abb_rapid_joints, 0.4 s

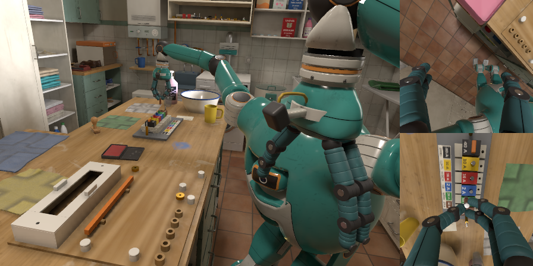R joints 104 135 -87 62 110 -97 -15, 189 -764 159, 6 1 -100, 84 -53 4, 0, tips 0 -9 145, 12 11 147, -12 4 145. L joints 148 94 -79 110 -53 115 -34, 369 296 292, 0 0 -100, 0 -100 0, 126, tips 0 75 145, 12 -74 147, -12 -74 147. Torso joints 392. Base. Camera 626 487 485, -44 -82 -36, -89 46 5
T_ROB_R: MoveAbsJ [104.3,135.1,-86.7,62.1,110.0,-97.1,-15.3], vmax, fine, tool0;
T_ROB_R: g_MoveTo 0.0;
T_ROB_R: Set_thumb [0.0,-9.3,144.8];
T_ROB_R: Set_index [11.5,10.6,146.9];
T_ROB_R: Set_middle [-11.5,4.0,144.7];
T_ROB_L: MoveAbsJ [148.1,94.0,-78.9,109.5,-52.9,114.8,-34.3], vmax, fine, tool0;
T_ROB_L: g_MoveTo 126.1;
T_ROB_L: Set_thumb [0.0,75.1,145.5];
T_ROB_L: Set_index [11.5,-74.1,146.5];
T_ROB_L: Set_middle [-11.5,-74.1,146.5];
Set_torso [391.8];
Set_base [0.0,0.0,0.0];

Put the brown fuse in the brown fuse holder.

T_ROB_R: MoveAbsJ [108.2,127.4,-100.5,41.4,113.6,-93.1,-25.0], vmax, fine, tool0;
T_ROB_R: g_MoveTo 0.6;
T_ROB_R: Set_thumb [0.0,-5.7,143.5];
T_ROB_R: Set_index [11.5,3.2,144.0];
T_ROB_R: Set_middle [-11.5,4.6,144.7];
Set_base [-0.1,0.0,0.0];
